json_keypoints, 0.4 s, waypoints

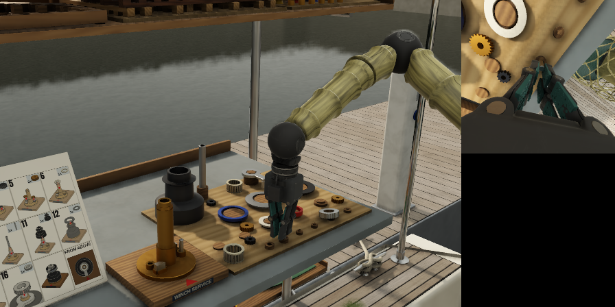R 623 -68 53, 1 0 -100, -99 13 -1, 9. Camera 210 1055 684, 42 -84 -34, -89 -45 1
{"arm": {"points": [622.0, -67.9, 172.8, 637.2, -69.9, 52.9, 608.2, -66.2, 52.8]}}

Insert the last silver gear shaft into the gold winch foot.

{"arm": {"points": [621.9, -66.0, 194.5, 635.7, -68.0, 74.6, 609.5, -64.5, 74.4]}}
